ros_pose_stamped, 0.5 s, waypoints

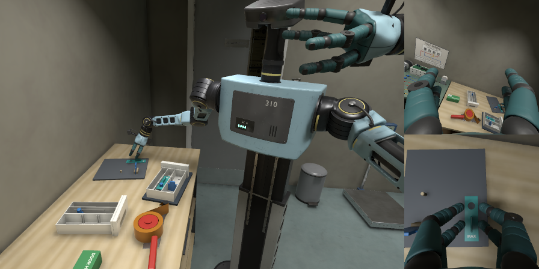R 11 -742 62, 29 -35 -89, -77 -64 0, 24, tips 19 -20 131, 19 20 131, -19 20 131, -19 -20 131. L 380 136 691, 48 -87 -7, -80 -47 38, 112, tips 19 66 131, 19 -66 131, -19 -66 131, -19 66 131. Base. Camera 800 223 679, -78 -50 -37, -55 83 4
right_pose: {position: {x: 0.0106, y: -0.7420, z: 0.0617}, orientation: {x: 0.880, y: -0.414, z: 0.211, w: 0.100}}
right_gripper: {position: 0.0240}
right_thumb: {thumb_x: 0.0185, thumb_y: -0.0201, thumb_z: 0.1308}
right_index: {index_x: 0.0186, index_y: 0.0201, index_z: 0.1308}
right_middle: {middle_x: -0.0186, middle_y: 0.0203, middle_z: 0.1310}
right_ring: {ring_x: -0.0186, ring_y: -0.0199, ring_z: 0.1308}
left_pose: {position: {x: 0.3796, y: 0.1361, z: 0.6910}, orientation: {x: 0.691, y: -0.242, z: 0.507, w: 0.455}}
left_gripper: {position: 0.1117}
left_thumb: {thumb_x: 0.0186, thumb_y: 0.0661, thumb_z: 0.1310}
left_index: {index_x: 0.0186, index_y: -0.0662, index_z: 0.1310}
left_middle: {middle_x: -0.0186, middle_y: -0.0662, middle_z: 0.1310}
left_ring: {ring_x: -0.0186, ring_y: 0.0662, ring_z: 0.1310}
base: {forward: 0.0000, left: 0.0000, turn_left: 0.000}

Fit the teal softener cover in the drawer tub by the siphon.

right_pose: {position: {x: 0.0114, y: -0.7421, z: 0.0405}, orientation: {x: 0.880, y: -0.415, z: 0.209, w: 0.096}}
right_gripper: {position: 0.0119}
right_thumb: {thumb_x: 0.0185, thumb_y: -0.0133, thumb_z: 0.1309}
right_index: {index_x: 0.0186, index_y: 0.0137, index_z: 0.1308}
right_middle: {middle_x: -0.0186, middle_y: 0.0126, middle_z: 0.1310}
right_ring: {ring_x: -0.0186, ring_y: -0.0135, ring_z: 0.1308}
left_pose: {position: {x: 0.3795, y: 0.1359, z: 0.6910}, orientation: {x: 0.691, y: -0.242, z: 0.507, w: 0.455}}
base: {forward: 0.0001, left: 0.0001, turn_left: 0.000}
